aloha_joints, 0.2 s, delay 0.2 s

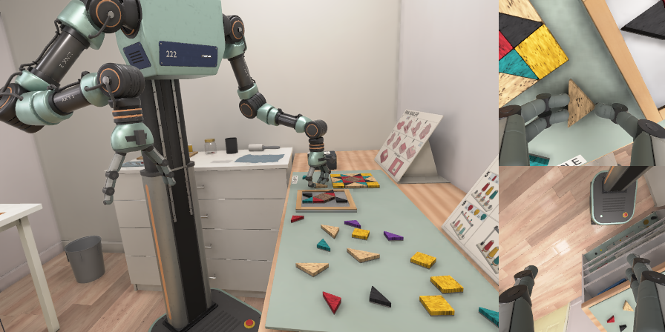R joints -24 40 134 36 -101 -63, 285 -317 213, 0 0 -100, 0 100 0, 126, tips 0 -75 146, 12 74 147, -12 74 147. L joints -10 25 85 25 -75 81, 344 397 15, 0 0 -100, -12 -99 0, 32, tips 0 25 130, 12 -24 131, -12 -24 131. Torso joints 920. Base. Camera 888 -605 390, -66 72 -24, 75 66 -8
[-0.183, 0.434, 1.482, 0.442, -1.306, 1.414, 0.25, 0.000, 0.025, 0.130, 0.012, -0.024, 0.131, -0.012, -0.024, 0.131, -0.427, 0.692, 2.337, 0.630, -1.759, -1.105, 1.00, 0.000, -0.075, 0.146, 0.012, 0.074, 0.147, -0.012, 0.074, 0.147, 0.920, 0.000, 0.000, 0.000]

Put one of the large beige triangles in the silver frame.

[-0.184, 0.434, 1.481, 0.443, -1.306, 1.414, 0.13, 0.000, 0.023, 0.128, 0.012, -0.021, 0.130, -0.012, -0.021, 0.130, -0.427, 0.691, 2.337, 0.630, -1.759, -1.105, 1.00, 0.000, -0.075, 0.146, 0.012, 0.074, 0.147, -0.012, 0.074, 0.147, 0.919, 0.000, 0.000, 0.000]
